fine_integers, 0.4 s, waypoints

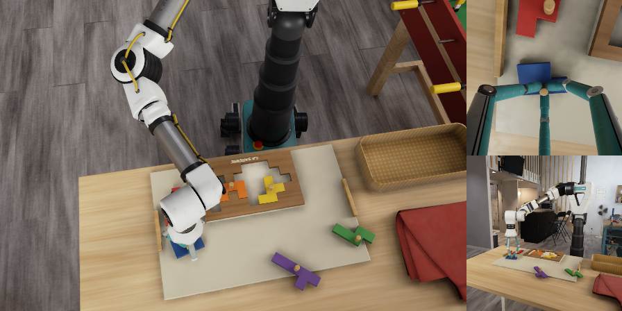R 637 -298 39, 0 -1 -100, 17 99 -1, 8, tips 0 -11 199, 8 5 199, -9 6 199. Base. Camera 960 -214 1199, -46 3 -89, 1 100 3
63661,-29785,3850,-2650,-31286,109,834,0,-1075,19864,834,482,19916,-943,628,19894,0,0,0

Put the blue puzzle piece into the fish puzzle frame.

63606,-29804,5816,-2649,-31286,109,1339,0,666,19168,-1466,-818,18816,1310,-797,18737,4,16,1
